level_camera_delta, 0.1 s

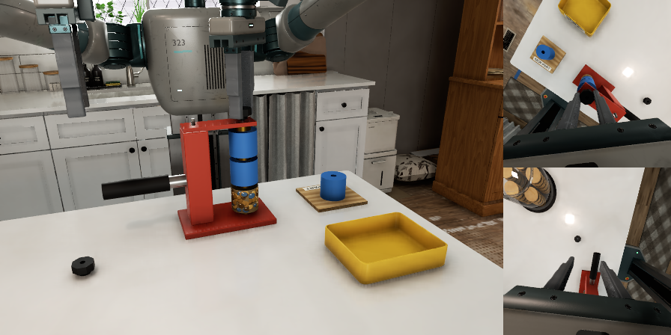R -274 118 610, 0 100 0, -30 0 95, 64. L -23 161 739, 0 100 0, -45 0 -90, 32. Base. Camera 388, -1 35 94, 100 2 0

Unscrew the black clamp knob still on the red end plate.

R500500500 L501500500500428500468 B500500500
